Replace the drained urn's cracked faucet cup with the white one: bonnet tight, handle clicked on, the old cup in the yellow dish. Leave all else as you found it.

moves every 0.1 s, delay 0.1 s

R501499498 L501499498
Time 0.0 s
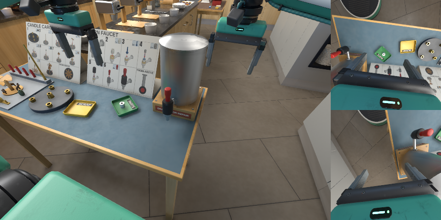C544 R548559355501600499408501540110e607518285 L437555362500600499409500541110e366527308

R495500498500502500500
R486502497500506500495
R475504496500511500500
R467506495500515500494
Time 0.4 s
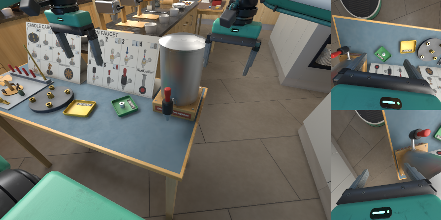C544 R544560355501600499411501545105e605517285 L437555361500600499409500541110e366527308

R462507495501517500500
R460508495501517501497
R459508494500518501500
R459508494500518501496e471496509
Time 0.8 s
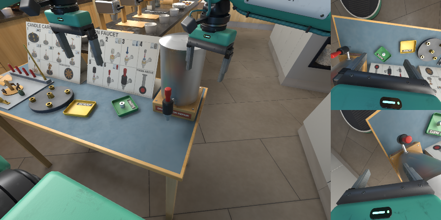C544 R528563353500600499425501566097e597516289 L437555361500600499409500541110e366527308

R460507494501518500500
R460507494501518500500
R464507495500516500500
R469506496500514501496
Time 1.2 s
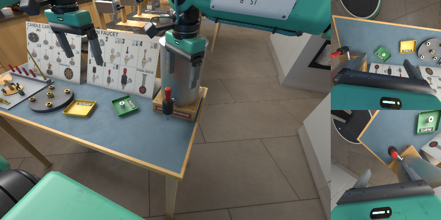C544 R511566352501600500445501583093e585514292 L437555361500600499409500541110e367527308

R476504496500511501500
R482502496501508500500
R489501497501505500500
hold
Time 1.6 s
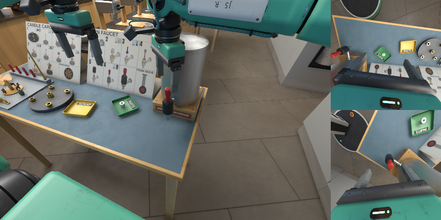C544 R501568351501600500458500591089e576514294 L437555361500600499409500541110e367527308

hold
hold
hold
hold
hold
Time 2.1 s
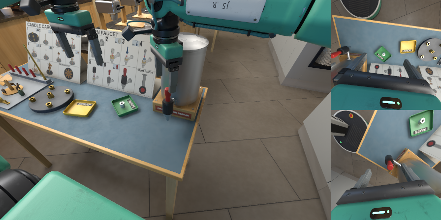C544 R501569351500600500458500591089e575514294 L437555361500600499409500541110e367527308

hold
hold
R501499497
R501498497
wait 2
L500499499
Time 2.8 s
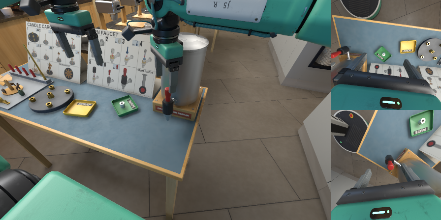C544 R501568350500600500458500591089e575514294 L437555361500600499409500541110e367527308

R501500498500500500480
R503504502500504500500
R506511508500510500472
R507519510500515500500
R506525508500517500500
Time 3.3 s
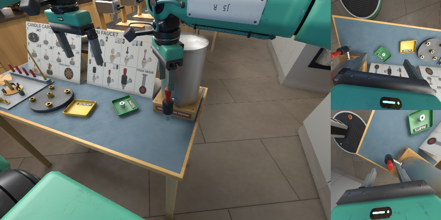C544 R502571352501600500465500594058e576515295 L437555362500600499409500541110e367527308

R504528505500518500500
R502528501500519501500e498508505
R500529499500519501500
R500529498501518500500
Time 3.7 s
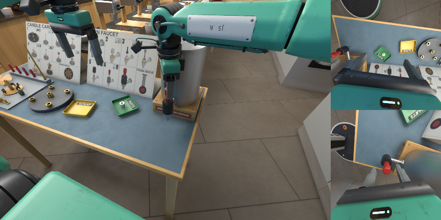C544 R503583355500600500490501600058e576519296 L437555362500600499409500541110e367527308

R501527499501516500500
R501522499500514500500
R501514499500518500500
R500505499500526500500
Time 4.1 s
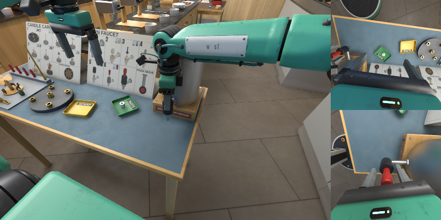C544 R504594355500600500515500599058e575522298 L437555362500600499409500541110e367527308

R500500498500532500500
R500498498500534501500e493491497
R500498498500525500500
R501499499500512500500
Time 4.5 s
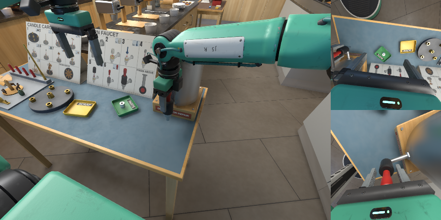C544 R503596355500600500555500584058e574519297 L437555362500600499409500541110e367527308

R501499499
R501499499501500500474
hold
hold
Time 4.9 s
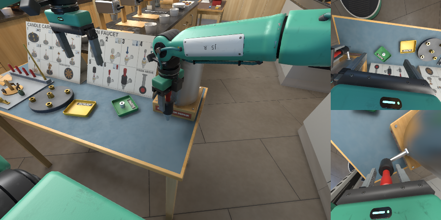C544 R503596355500600500564500577052e573518297 L437555362500600499409500541110e367527308

hold
hold
hold
R500499498499477500490
R501499498500453500500
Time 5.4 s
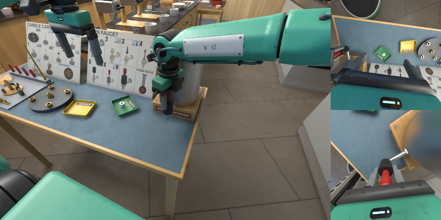C544 R503596355501600500563499577040e573518297 L437555361500600499409500541110e367527308

R501499498500443500500
R501499498500441500500
R501499498500441500500e504514505
R501499498500442500500
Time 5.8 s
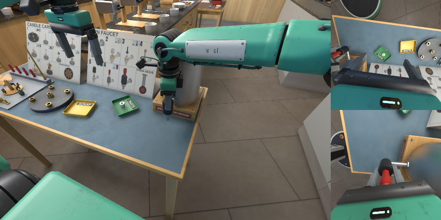C544 R504596355500600500495500600039e576524299 L437555361500600499409500541110e367527308

R500499499500442500500
R500499499501442500500
R500498499501442500500
R500498499501442500500
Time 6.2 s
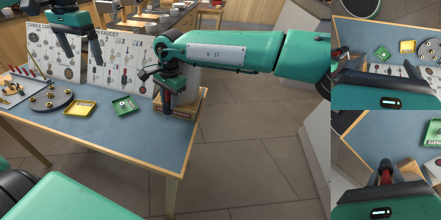C544 R504596356500600500422500563039e578530300 L437555361500600499409500541110e367527308

R500499498501443500500e502510502
R500499498501444500500
R500499498501443500500
R500499498501447500500
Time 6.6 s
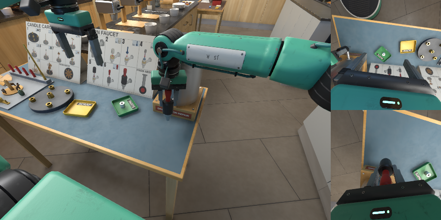C544 R503596356500600500401500484039e579534301 L437555361500600499409500541110e367527308

R500499498501467500500
R501499498501487500500
hold
hold
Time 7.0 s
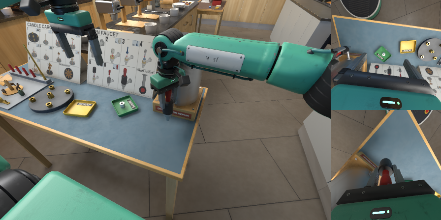C544 R503596356500600499422500438039e579537302 L437555361500600499409500541110e367527308

R501499498501524501514
R501499498501547501500e498490498
R501499498500557500500
R501498498500558500500
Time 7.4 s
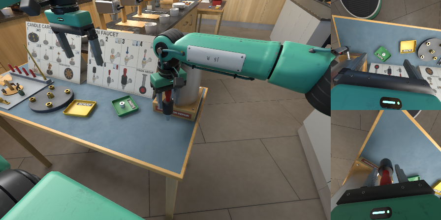C544 R503596356500600500406500465053e579535302 L437555361500600499409500541110e367527308

R500499498500558500500
R501499498500557501500
R500499499500557501500
R501499498500557500500e494488497
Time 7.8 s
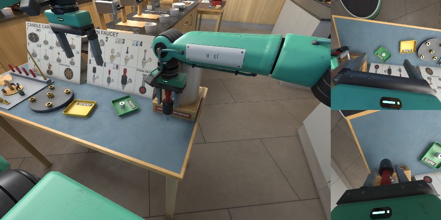C544 R503596355500600500412500547053e578531301 L437555362500600499409500541110e367527308

R501499498500557500500
R501498498500557501500
R501499498500557501500e493488497
R501499499500557500500
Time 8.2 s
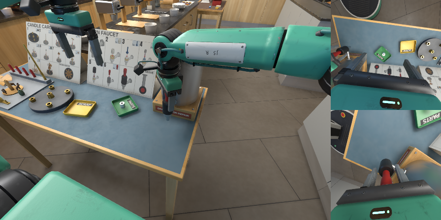C544 R503596355500600500476500597053e577526299 L437555362500600499409500541110e367527308

R500499498500557500500
R500499498500552501479
R501499498500533501500
R501498499500508500500
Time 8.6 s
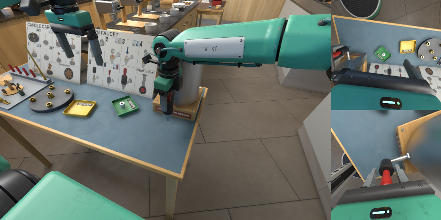C544 R503596355500600500554500584053e574520297 L437555362500600499409500541110e367527308

R500499498500478500500e499505502
R500499498500455500500
R500499498500445499500
R500499498501443500500
